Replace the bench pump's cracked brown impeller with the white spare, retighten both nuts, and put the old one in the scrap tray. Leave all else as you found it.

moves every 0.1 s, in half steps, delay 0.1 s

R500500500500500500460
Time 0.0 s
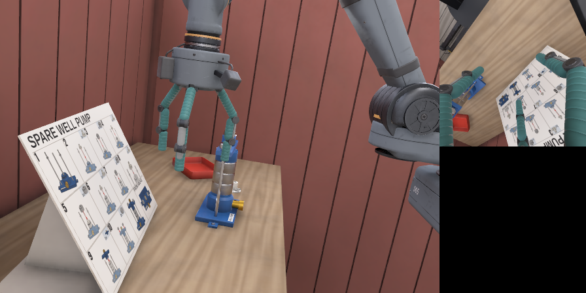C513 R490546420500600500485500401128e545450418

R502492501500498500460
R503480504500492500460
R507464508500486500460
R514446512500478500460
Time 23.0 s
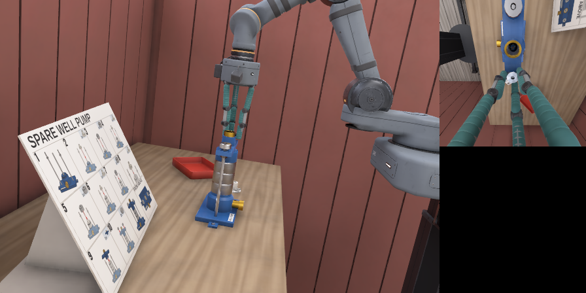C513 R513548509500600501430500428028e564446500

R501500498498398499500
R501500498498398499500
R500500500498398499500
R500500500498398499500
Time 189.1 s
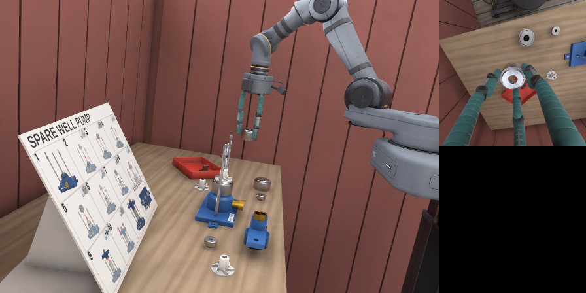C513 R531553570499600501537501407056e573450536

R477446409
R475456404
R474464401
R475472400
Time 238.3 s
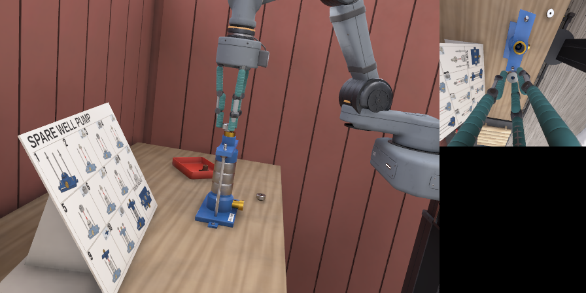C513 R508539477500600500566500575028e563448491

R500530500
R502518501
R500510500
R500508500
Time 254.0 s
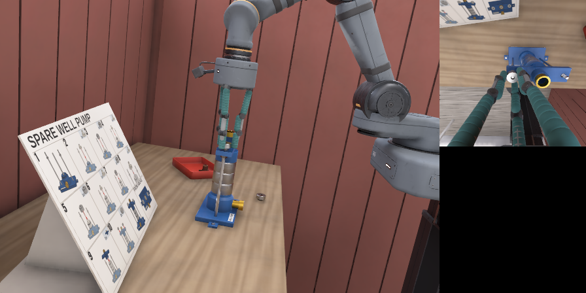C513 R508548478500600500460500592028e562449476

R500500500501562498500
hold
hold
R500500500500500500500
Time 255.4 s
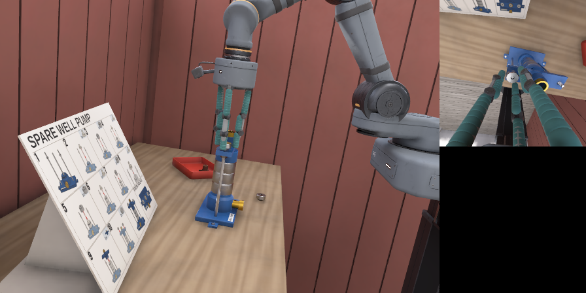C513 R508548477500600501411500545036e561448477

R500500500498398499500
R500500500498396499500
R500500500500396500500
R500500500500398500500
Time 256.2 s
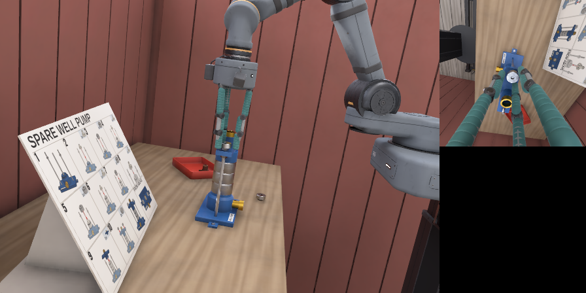C513 R508548478500600500448500415036e561448482

R500500500498396499500
R500500500498396499500
R499500502500396500500
R500500500500396500500
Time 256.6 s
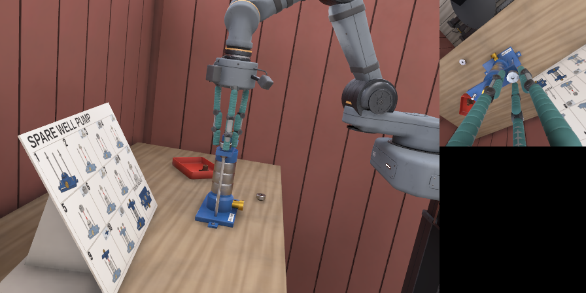C513 R508548478500600500524500403036e561448485

R500500500498396499500
R500500500498396499500
R500502500500394500500
R500500500500396500500
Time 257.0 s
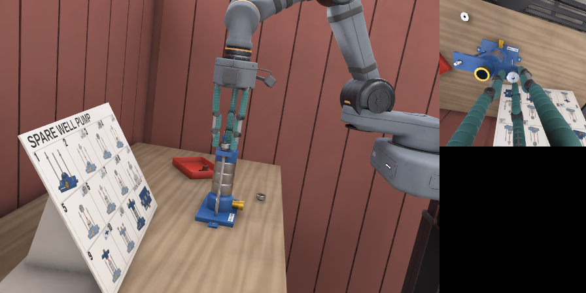C513 R508548478500600500587500450036e561449487

R500500500500396500500
R500500500500396500500
R500500500500396500500
R500500500498404499487
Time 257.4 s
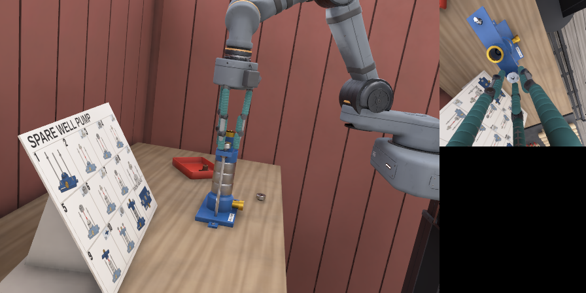C513 R508548477500600500596500527036e560449489

R500500500498438499500
R500500500500482500500
R500500500500538500500
R500500500500584500500
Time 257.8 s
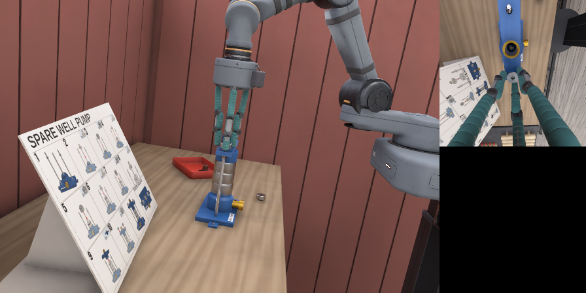C513 R508548477500600500591500541029e560449490

R500500500500604500500
R500500500500606500494
R500500500500606500500
R500500500500606500500
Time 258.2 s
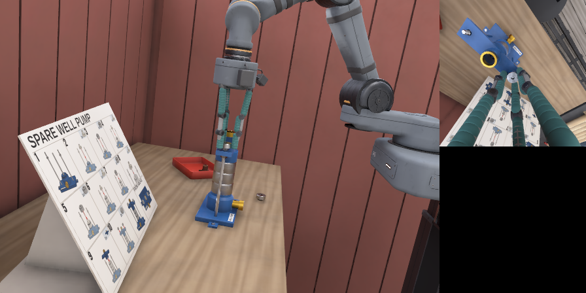C513 R508548477500600500593500463029e561449488

R500500500501604498500
R500500500501606498500
R500500500500606500500
R500500500500604500500
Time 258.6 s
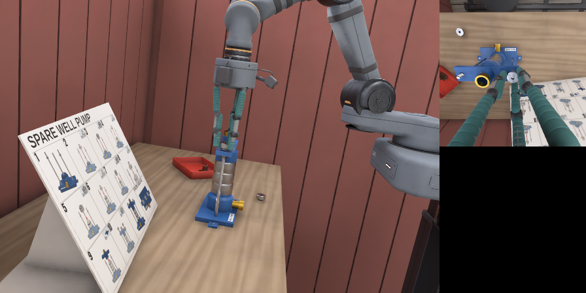C513 R508548477500600500538500408028e561448486

R500500500500606500500
R500500500500606500500
R500500500500606500500
R500500500500604500500e501500480
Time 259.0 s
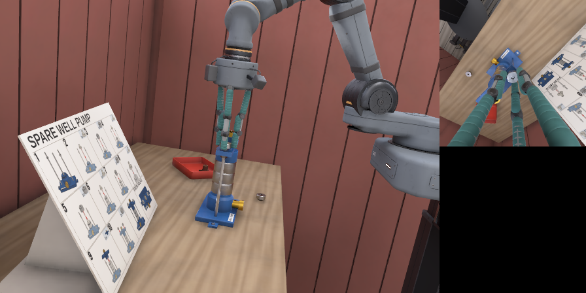C513 R508548477500600500460500409028e561448484

R500500500500604500500
R500500500500606500500
R500500500500606500500
R500500500501606498500
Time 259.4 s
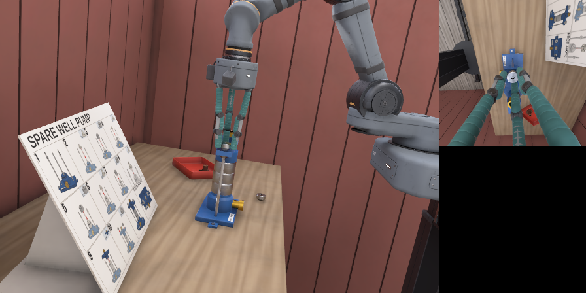C513 R508548477500600500403500475028e561448480

R500500500501604498500
R500500500500606500500
R500500500502606501500
R500500500500606500500
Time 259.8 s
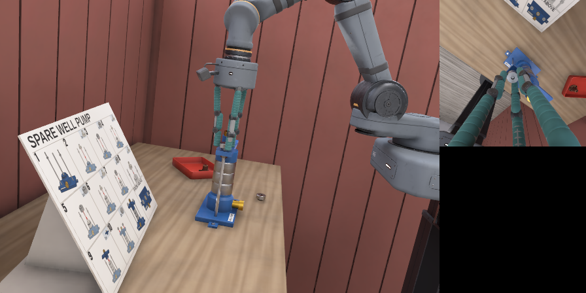C513 R508548477500600500410500544028e562448477

R500500500500606500500
R500500500501606498500
R500500500501604498500
R500500500500596500500
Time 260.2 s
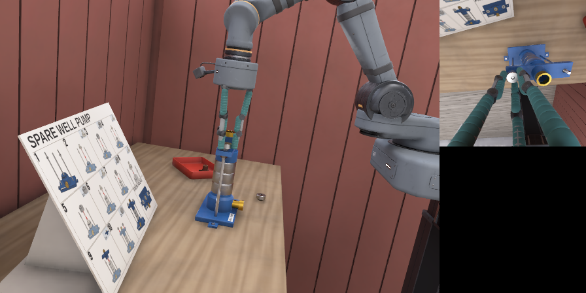C513 R508548477500600500470500595028e562449475

R500500500500560500500
R500500500500522500500
hold
hold
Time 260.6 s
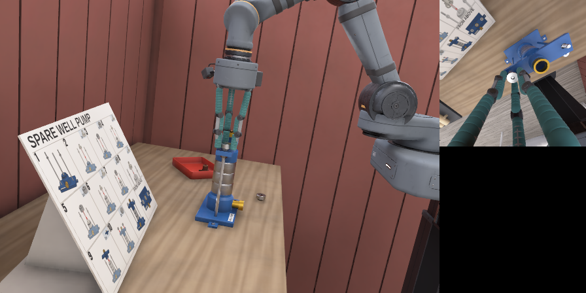C513 R508549477500600500497500600028e562449474

R500500500501496498510
R500500500501486498507
R500500500500452500500
R500500500499418502500
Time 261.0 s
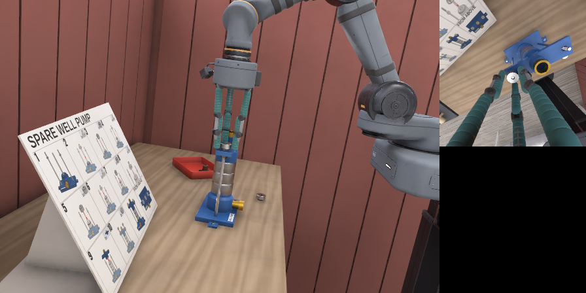C513 R508549477500600500479500598036e561449474

R500500500500402500500
R499500502500398500500
R500500500500398500500
R500500500500400500500
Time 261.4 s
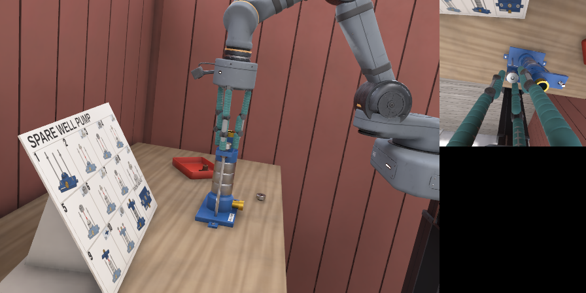C513 R508549478500600501418500557036e561449476

R500500500498398499500
R500500500498400499500
R500500500498398499500
R502500501500400500500
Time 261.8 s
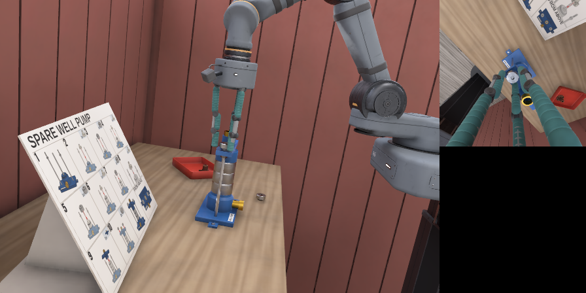C513 R508549478500600500402500483036e561448479

R502500501500398500500
R500500500498398499500
R498500499498400499500
R500500500500400500500
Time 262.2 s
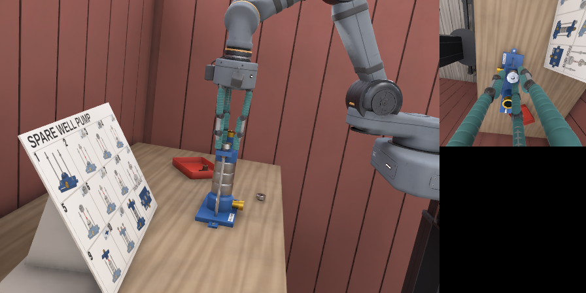C513 R508549477500600500442500418036e561448481

R500500500500400500500
R500500500498400499500
R499500502498398499500
R499500502498398499500
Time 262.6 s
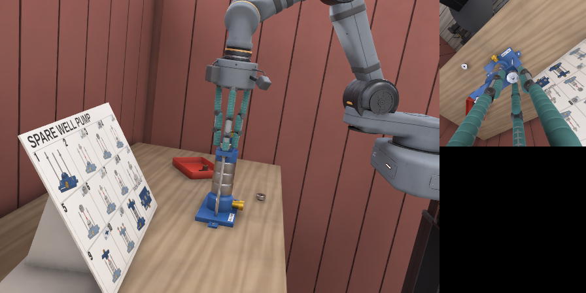C513 R508549478500600500516500401036e561448484

R500500500500400500500
R501500498500398500500
R501500498498398499500
R500500500498400499500
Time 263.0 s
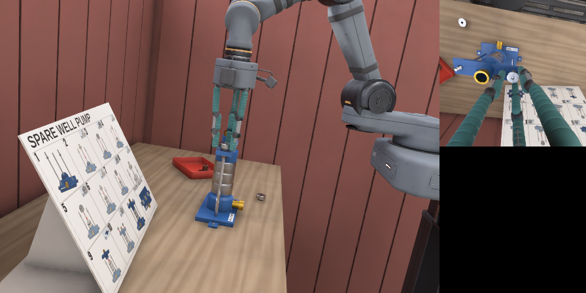C513 R508548477500600500581500441036e560448486

R499500502500400500500
R500500500500406500482
R500500500500438500500
R500500500500482500500
